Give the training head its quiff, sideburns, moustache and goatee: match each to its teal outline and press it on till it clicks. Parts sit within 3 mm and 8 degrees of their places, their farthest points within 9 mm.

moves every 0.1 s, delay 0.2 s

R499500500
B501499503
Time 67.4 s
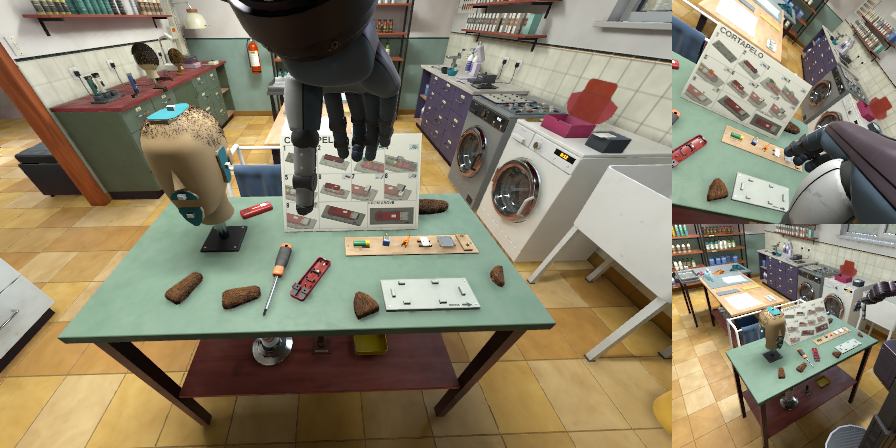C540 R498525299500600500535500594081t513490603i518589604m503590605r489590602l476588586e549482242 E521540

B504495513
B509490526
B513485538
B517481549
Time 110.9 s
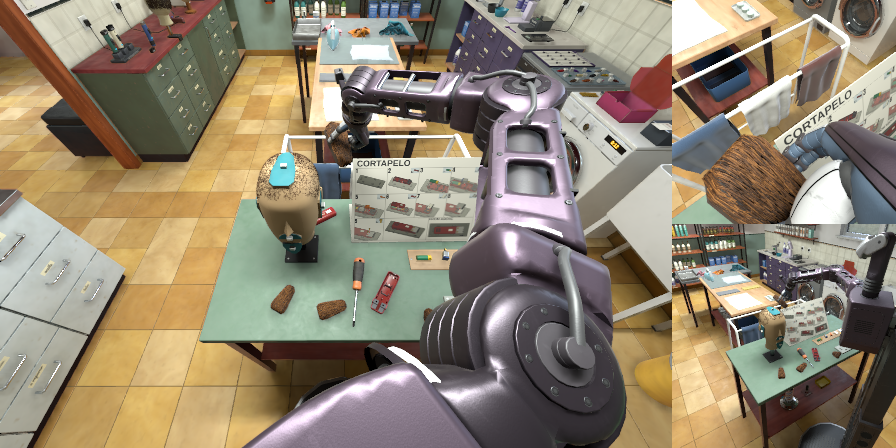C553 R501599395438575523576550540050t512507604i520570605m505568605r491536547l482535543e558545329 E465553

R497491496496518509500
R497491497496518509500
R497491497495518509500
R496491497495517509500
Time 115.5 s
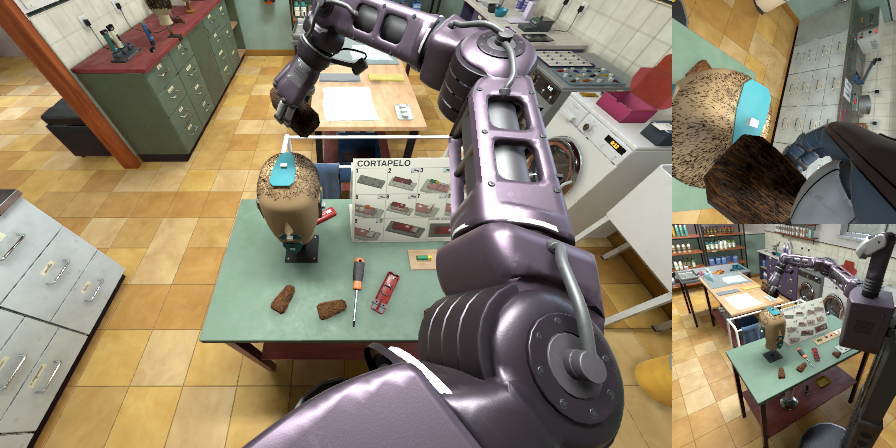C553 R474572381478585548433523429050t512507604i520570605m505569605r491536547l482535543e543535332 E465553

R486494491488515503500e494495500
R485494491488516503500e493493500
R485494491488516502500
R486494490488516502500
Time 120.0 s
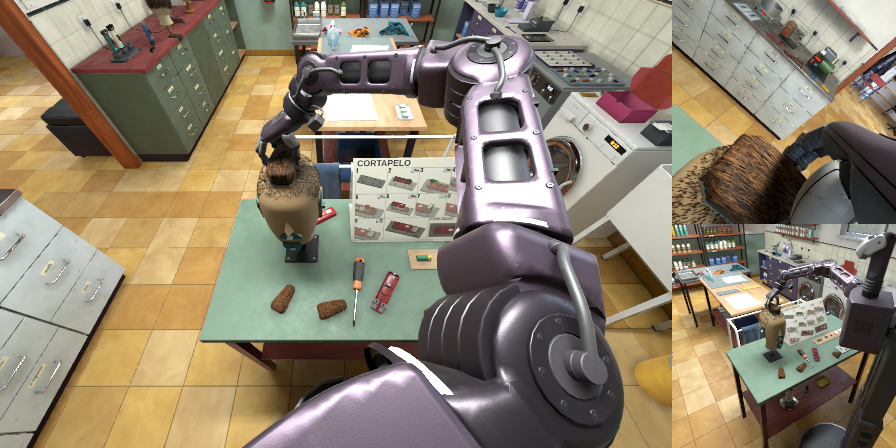C553 R468592364501600498400501498049t512508605i520570605m506569605r491536547l482535543e545536332 E465553

R500505498
R500507499
R500510499
R500512499
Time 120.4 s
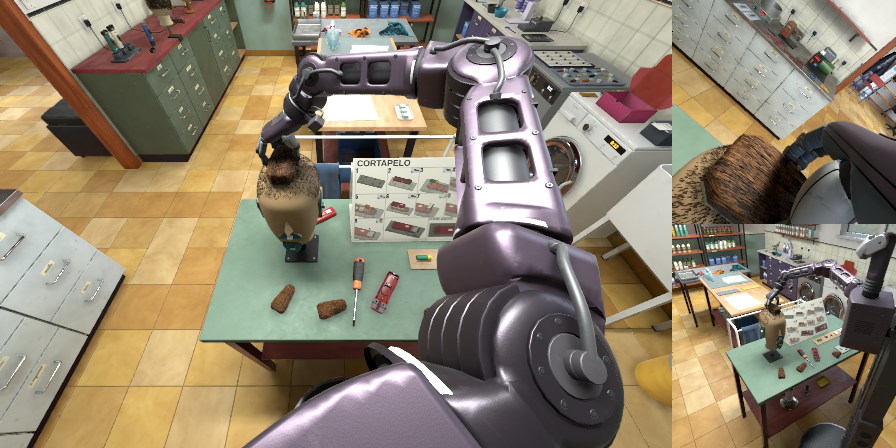C553 R468592364501600499400501498049t511508605i520570605m506569605r491536547l482535543e545536333 E465553

R500512499
R500513499
hold
hold
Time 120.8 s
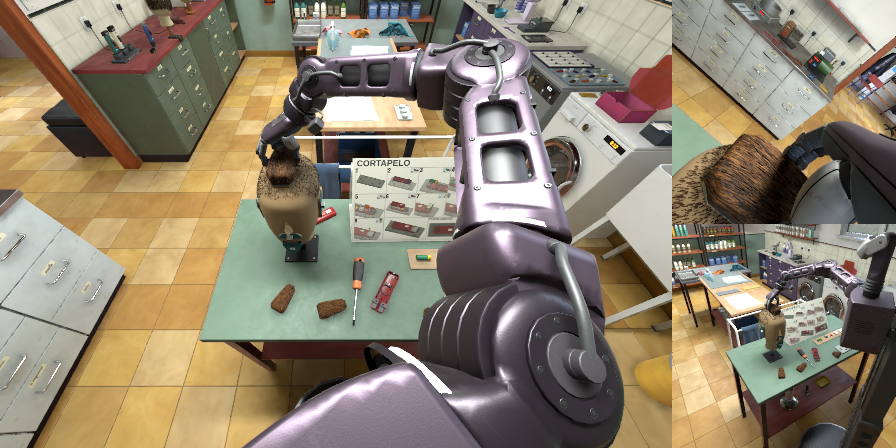C553 R467593364500600499400500498049t511507604i519570605m506568604r491536547l482535543e545537333 E465553

R501506500
R501501499
R500498499
R500496499
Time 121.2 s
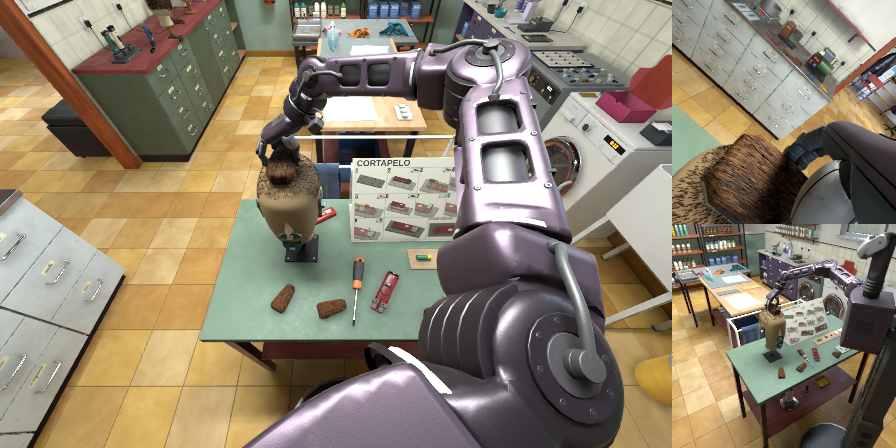C553 R468592364501600499400501498049t511507604i519570605m506568604r491536547l482535543e545537333 E465553

R500496499
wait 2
R500498498t502522497i499489499m499490498
Rt500501500i500499500m500499500
R501499499t500498500i500502500m500502500
Rt500496500i500504500m500504500
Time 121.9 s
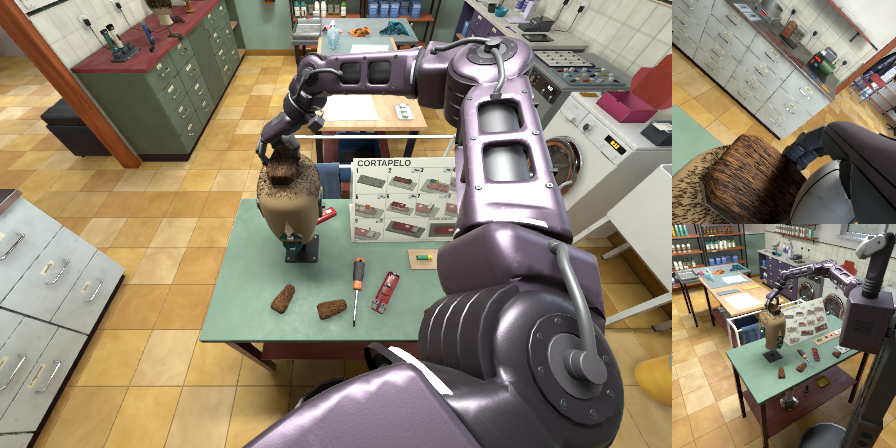C553 R468592363501600498400501498050t511507604i520570605m506569605r491536547l482535543e545536332 E465553

Rt500489499i500510500m500510500r500500501l500500501
Rt501491499i500512500m500512500r500498505l501498502
Rt501496500i500506500m499506500r500499504l500498504
Rt501501500i500499500m499501500r500498504l500499503
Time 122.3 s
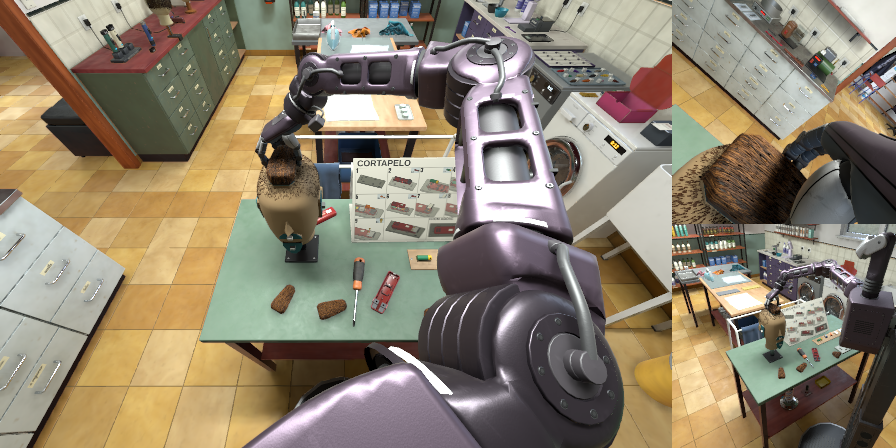C553 R468592364501600498400501498065t511500604i520578605m506576605r492536547l482535543e545536332 E465553

R499498497i500496500r500500504l500500502
R499497497t500502500r500500504l500500501
R499493498m500499500l500500501
R500489498r500500502l500500501
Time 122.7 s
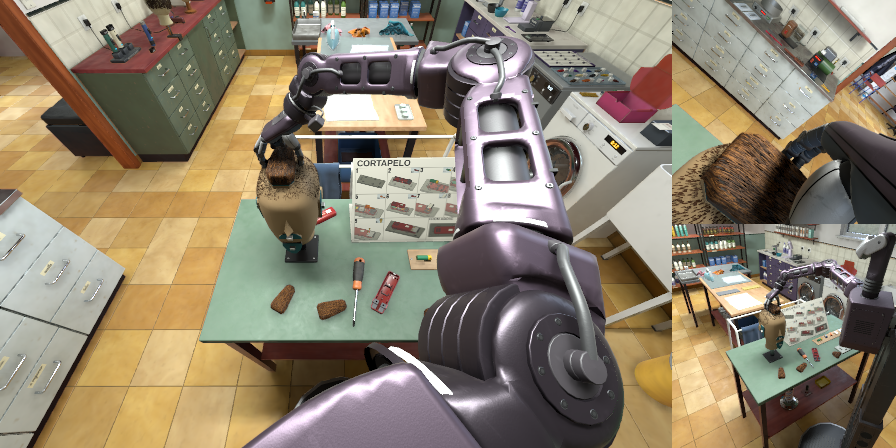C553 R468592363501600498400501498068t512499604i520579605m505580605r492534553l482533547e545536332 E465553

R500482498l501500501
R499476498l501500501
R499474499503497500500l500500501
R499476499507493501500l500500502
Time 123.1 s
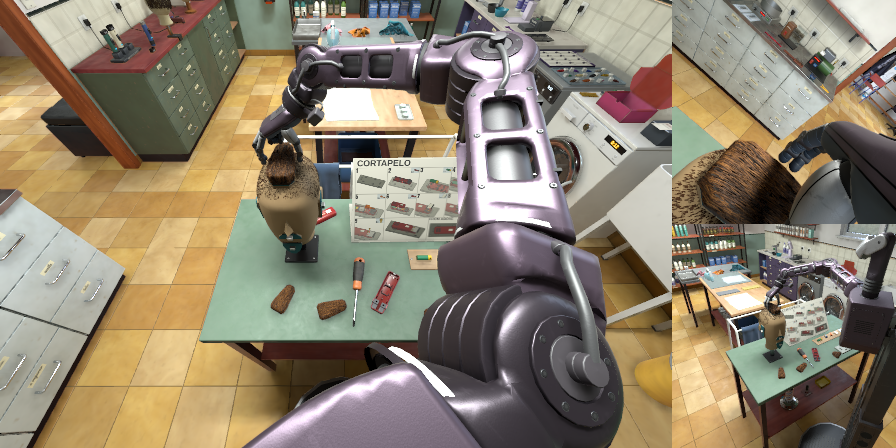C553 R468587363501600498400501498067t512499604i520579605m505579605r492534555l482533548e545533331 E465553

R499481500511489501500
R499487500512487502500
R499493501513487501500
R499496502513487502500
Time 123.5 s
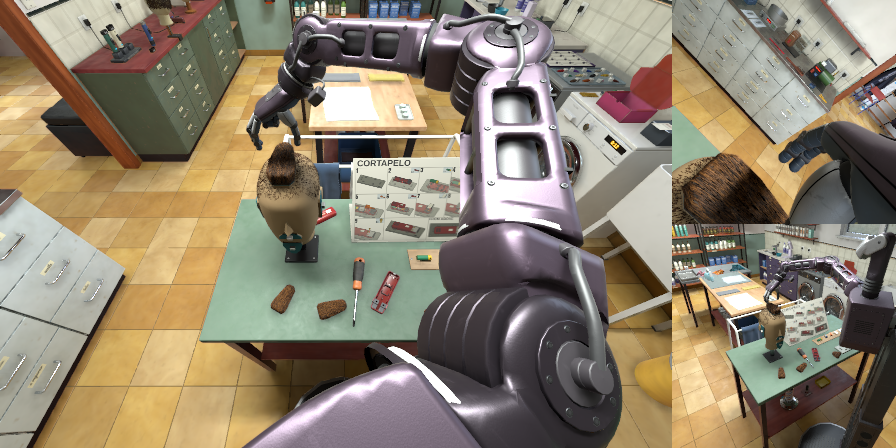C553 R467578364499600509401501487067t512499604i520579605m505579605r492534555l482533550e546531331 E465553

R499497502513487502500
R499498501513487501500
R498498501513487501500e504500499
R498498502514487501500
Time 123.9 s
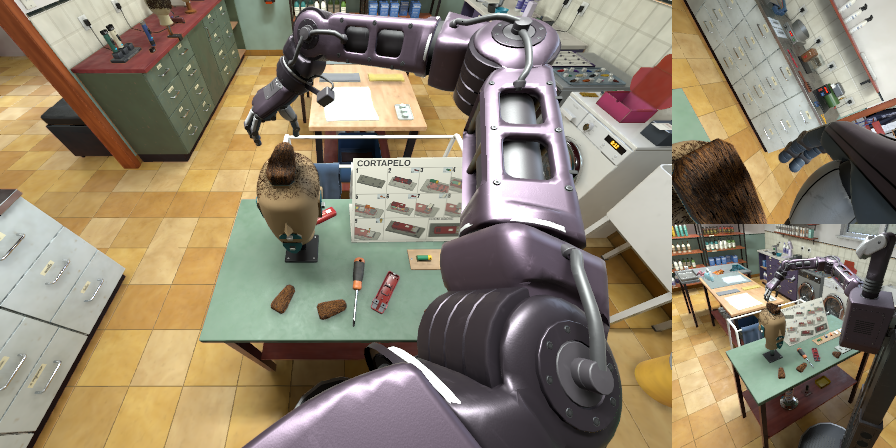C553 R467576366493596526405502469067t512499604i520579605m505579605r492534555l482533550e548532330 E465553

R499497502513488501500
R499496502511490501500
R499496502508493501500
R499496501506495501500
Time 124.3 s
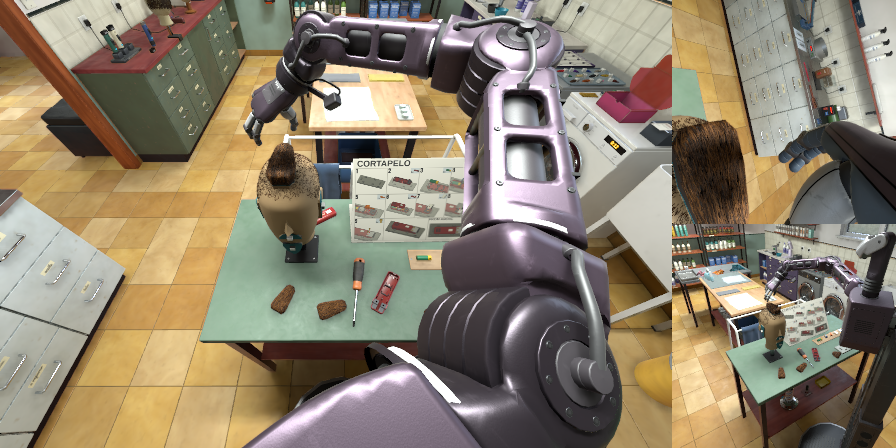C553 R466576368486590542412508454067t512499604i520579605m505579605r492534555l482533550e549532330 E465553

hold
R499498499501499500500
hold
hold
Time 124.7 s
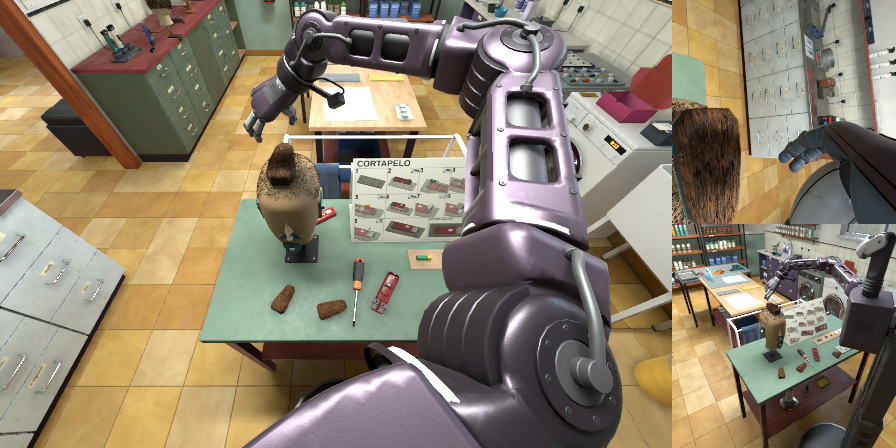C553 R466574369482587547415510449067t512499604i520579605m505579605r492534555l482533550e549532330 E465553

hold
B501503500
B504509500
B508517500
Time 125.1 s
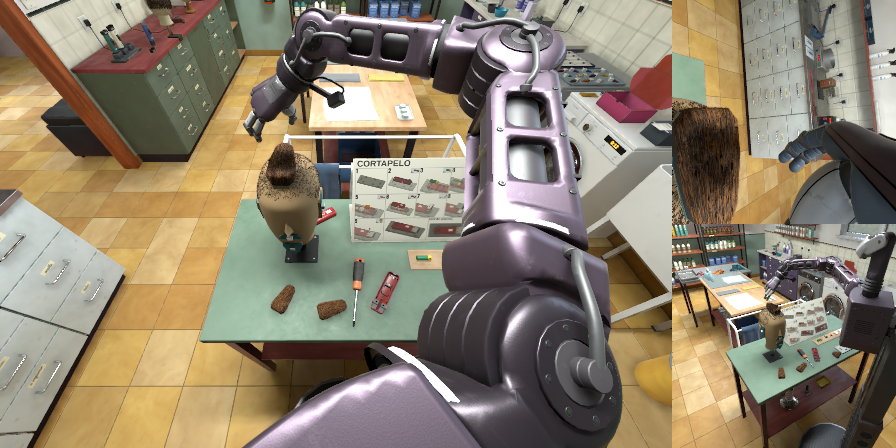C553 R466574369482587547415510449067t512499604i520579605m505579605r492534555l482533550e549532330 E465553

B512525500
B515533500
B518541500
B522548499
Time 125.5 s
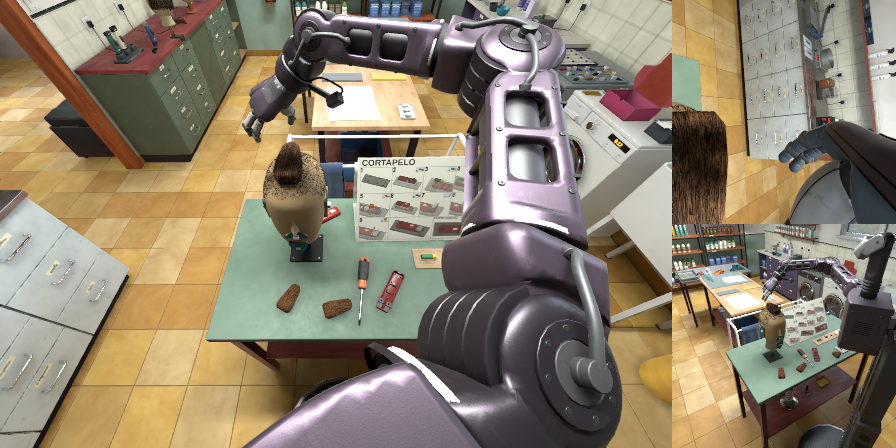C553 R465574369482587547415510449067t512499604i520579605m505579605r492534555l482533550e545532330 E465553

B524552499
B526556499
B527560500
B529563499
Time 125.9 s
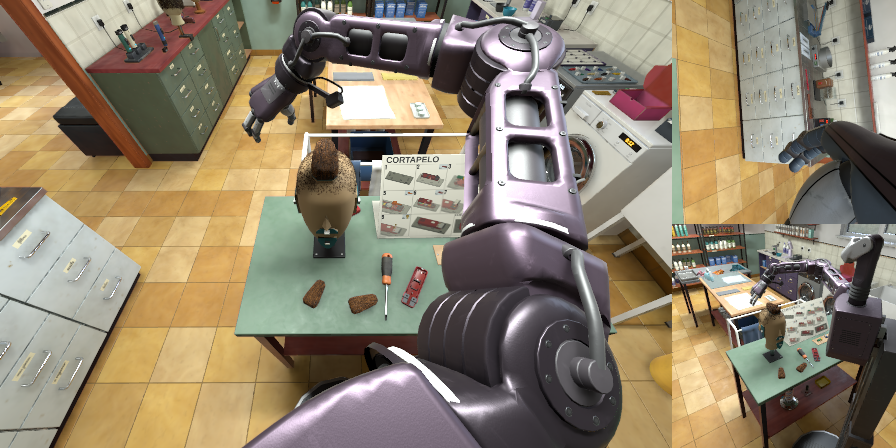C553 R465574369482587547415510449067t512499604i520579605m505579605r492534555l482533550e546532330 E465553

B530564499
B529564499
B528563500
B528561500
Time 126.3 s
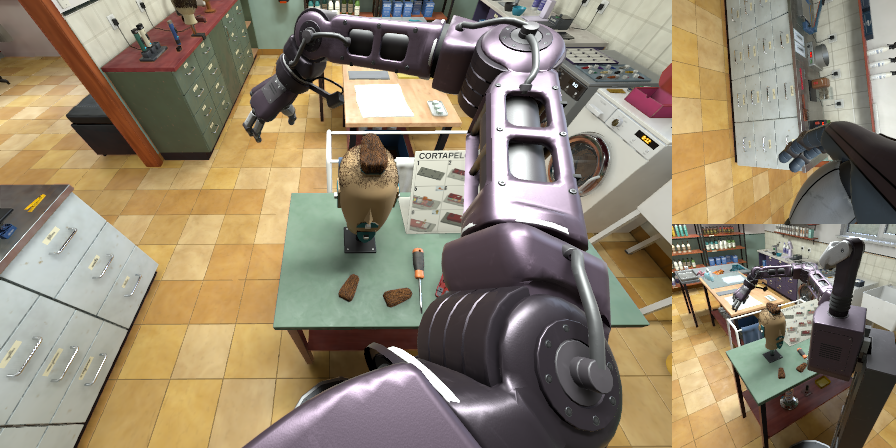C553 R466574369482587547415510449067t512499604i520579605m505579605r492534555l482533550e546532330 E465553

B527558500
B525555499
B523550499
B521545499
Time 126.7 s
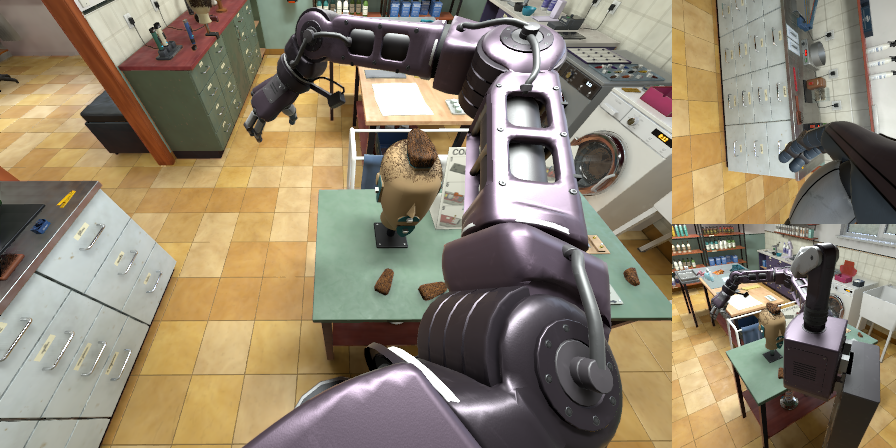C553 R466574369482587547415510449067t512499604i520579605m505579605r492534555l482533550e547532330 E465553

B518538500
B513530500
B510523500
B507514500
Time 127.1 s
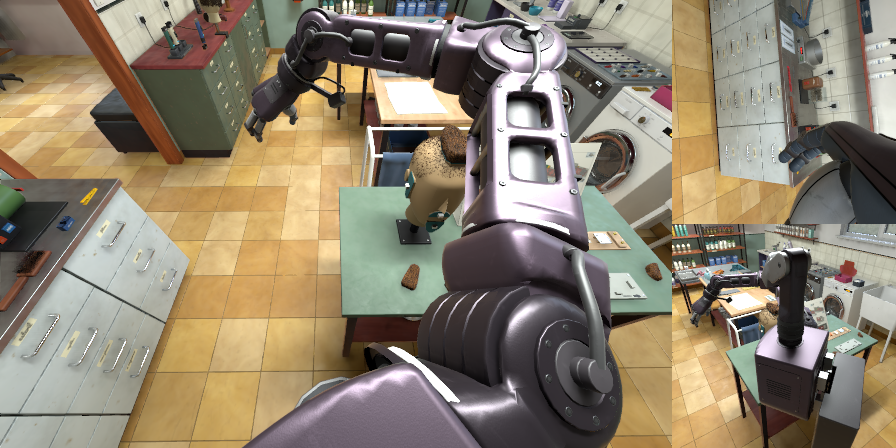C553 R467574369483587547415510449067t512499604i520579605m505579605r492534555l482533550e550532330 E465553

B503506500
hold
hold
hold
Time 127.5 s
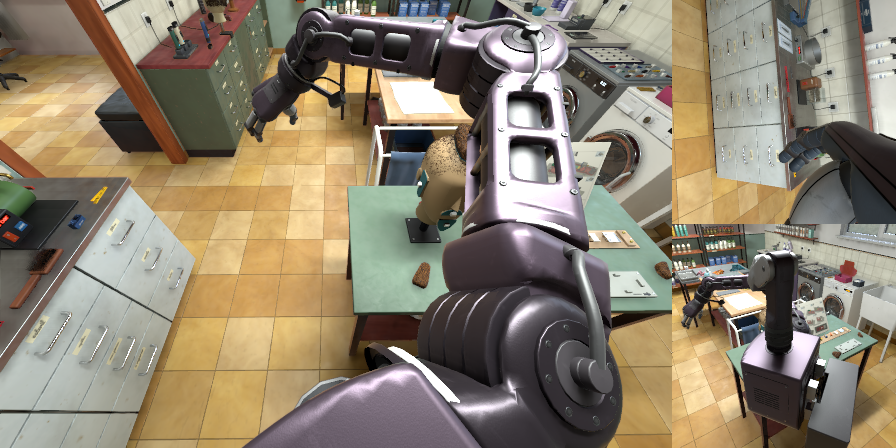C553 R467574369483587547415510449067t512499604i520579605m505579605r492534555l482533550e551532330 E465553

hold
hold
hold
hold
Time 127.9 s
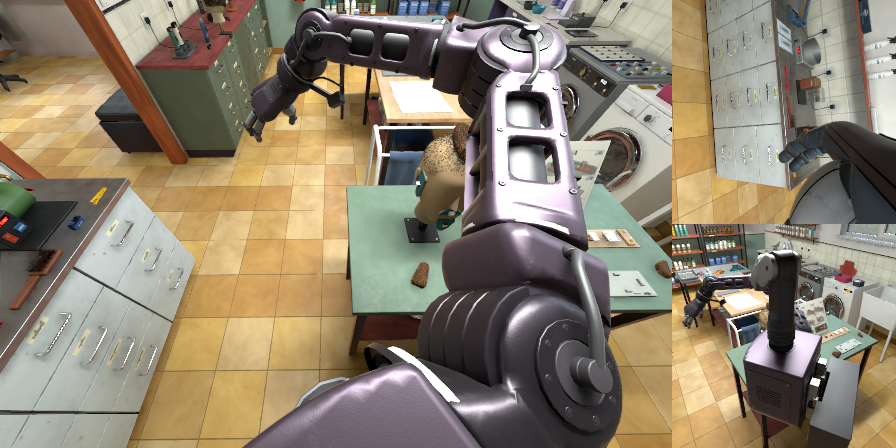C553 R466574369482587547415510449067t512499604i520579605m505579605r492534555l482533550e549532330 E465553

hold
hold
hold
R506507496500497499500t500505500i500498500m500498500
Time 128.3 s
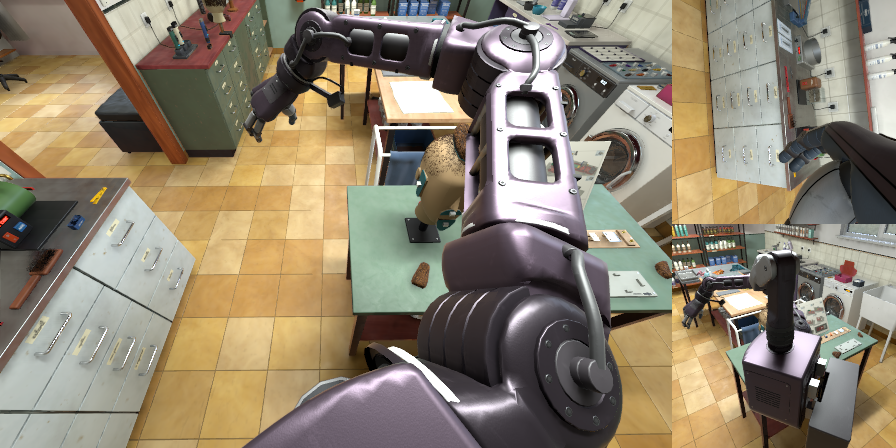C553 R466574369482587547415510449067t512499604i520579605m505579605r492534555l482533550e549532330 E465553

R515516493500493498500t501513501i500494501m500494500r500500499l500500499
R524527491500488496500t501507500i500497500m500497500r500500499l501500500
R530534490500485495500t500498500i500499500m500499500r500499500
R532538489499483494500i500502500m500502500r500500501l500500501
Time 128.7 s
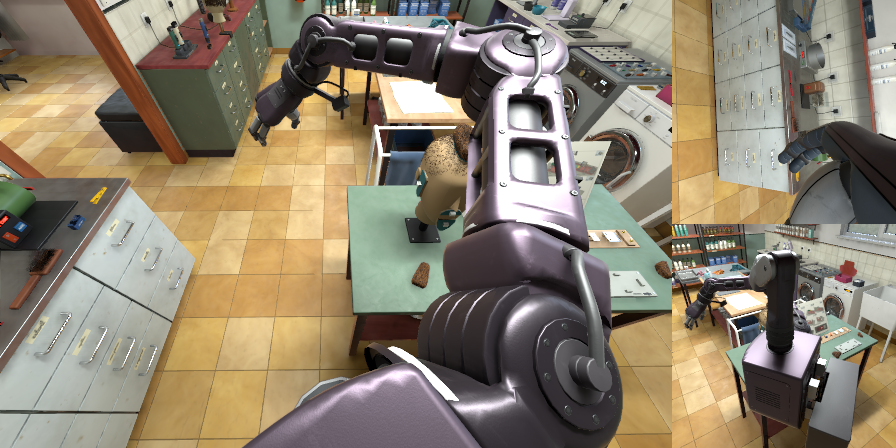C553 R470579368481587545418512443057t513506605i520576606m505576605r492534555l482533550e554536330 E465553

R532539488499482493500
R531539488499482493500t500498500
R529539488499482493500
R529539488499481494500
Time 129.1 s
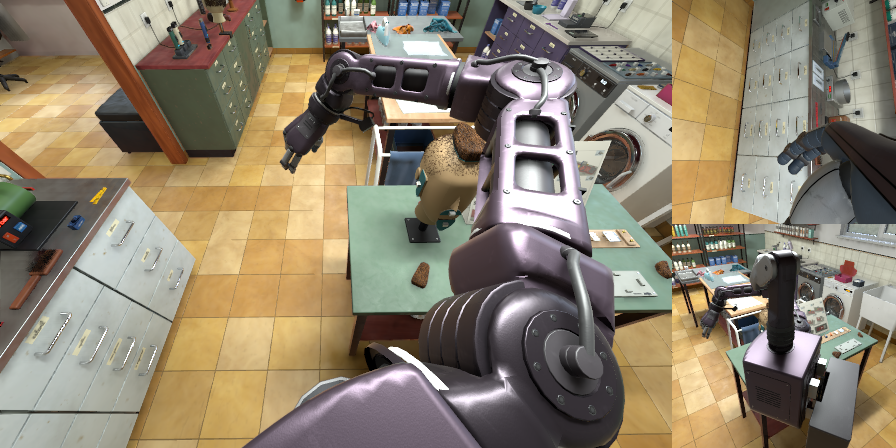C553 R483594364478589540436518425062t512502604i520577606m505576605r492534556l482533550e559543328 E465553

R529539488499481494500
R529539489499481493500
R529538489500482493500
R529537489500482493500e501509500
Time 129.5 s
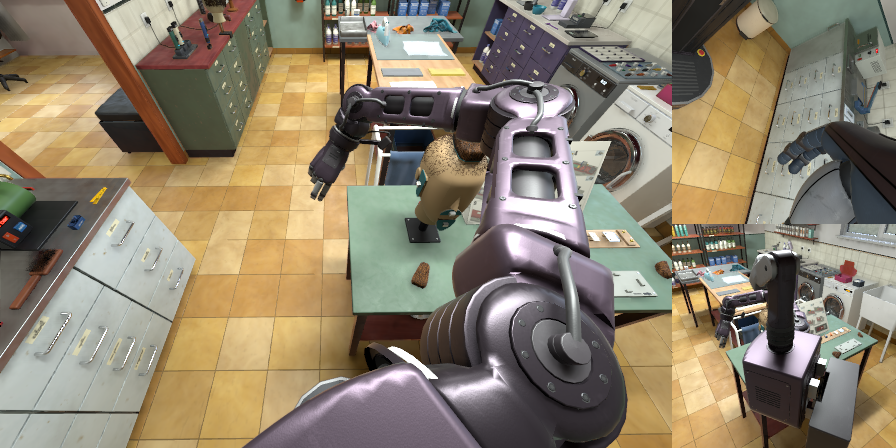C553 R495611360476592532459521411062t512502604i520577606m505577605r492534556l482533550e562549328 E465553

R529537488499482493500e501508499
R528536489499481493500e497509501
R528536489499481493500
R529535489499482494500
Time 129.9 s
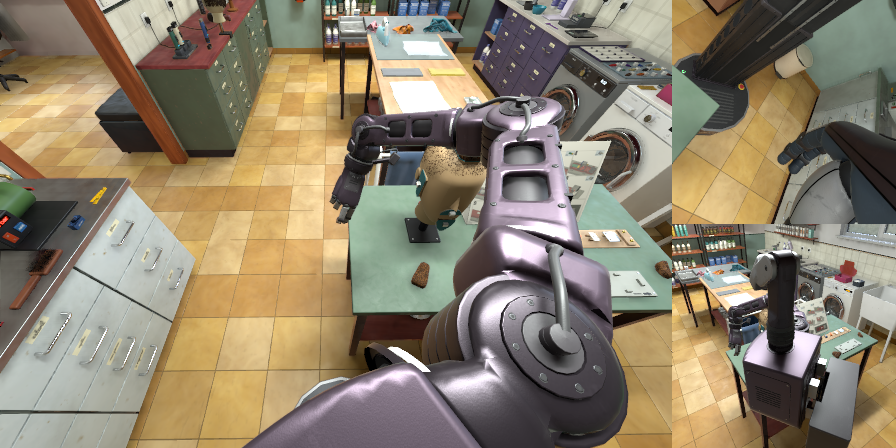C553 R507626355477594526486523404062t512502604i520577606m505577605r492534556l482533550e562553328 E465553

R529534488499482494500
R530533488499482493500
R530533488499481493500
R531532489499481493500
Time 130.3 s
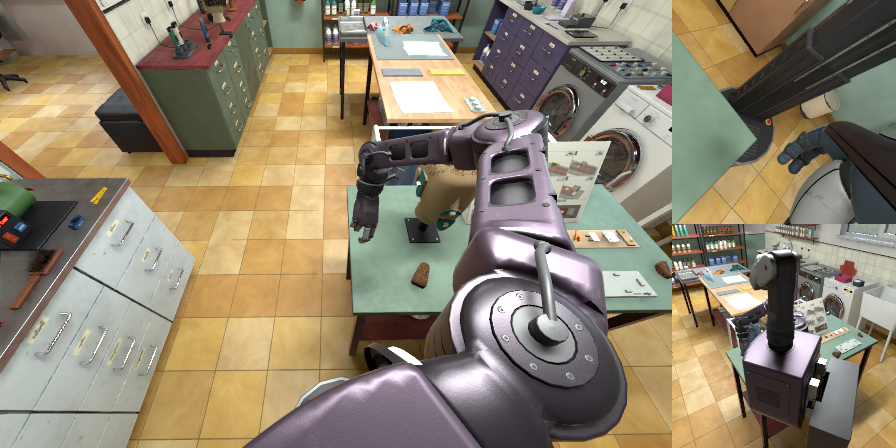C553 R519641351480596518513521403062t512502604i520577606m505577605r492534556l482533550e561558328 E465553

R532531489499481494500
R533530489499482494500
R533529489499482494500
R534527489499481494500
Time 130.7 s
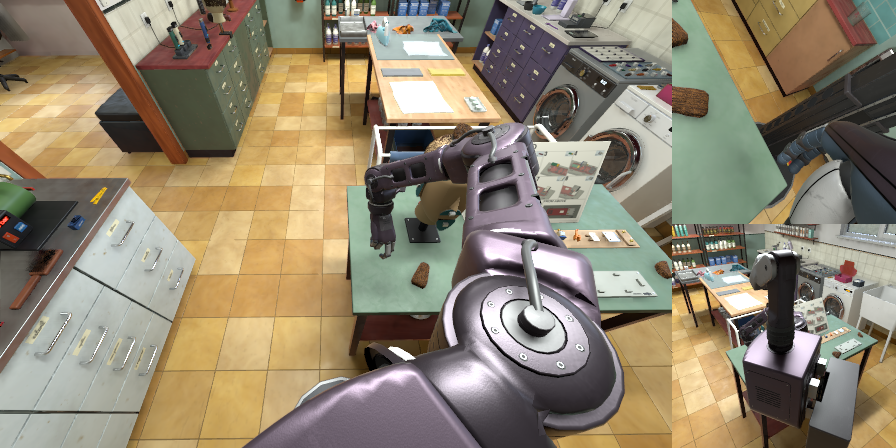C553 R533655347484598512540517410062t512502604i520577606m505577605r492534556l482533550e561563327 E465553

R535526489499481494500
R536526488498481494500
R537526489498482494500
R538526490498481494500e503518493
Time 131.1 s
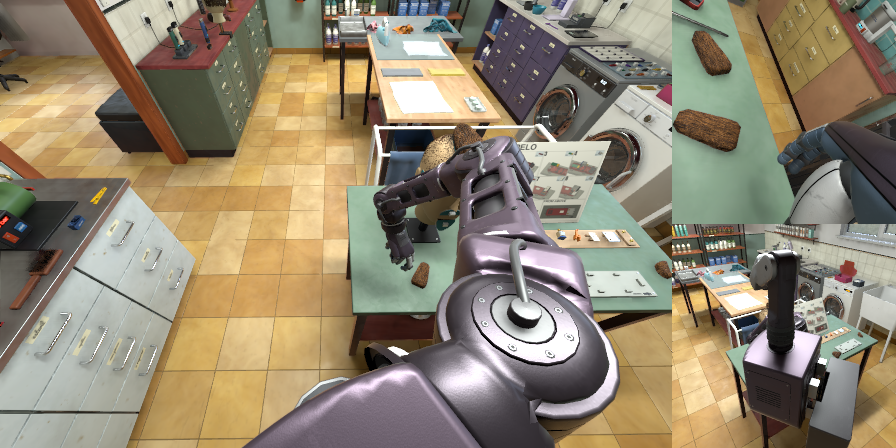C553 R547666343490599506564511424062t512502604i520577606m505577605r492534556l482533550e560568326 E465553

R537525492499482494500e505520491
R533524494499484495500
R526523497499486496500
R517520500499489497500
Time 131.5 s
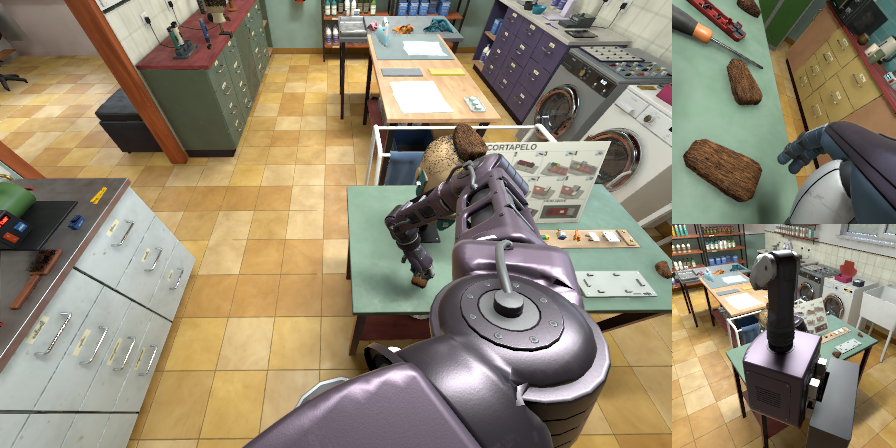C553 R563677339497600502582503442062t512502604i520577606m505577605r492534556l482533550e561576323 E465553

R509515501499493498500
R504508501500497499500
hold
hold
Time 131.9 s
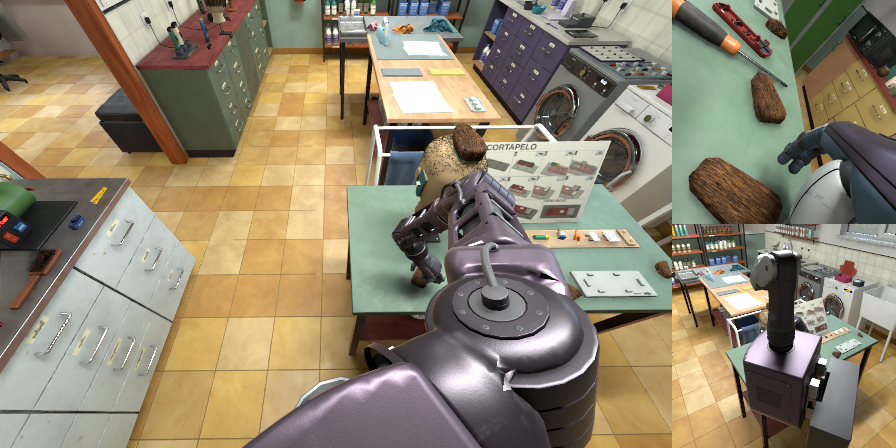C553 R570685340500600500589500454062t512502604i520577606m505577605r492534556l482533550e558581322 E465553

hold
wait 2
R498499500
hold
hold
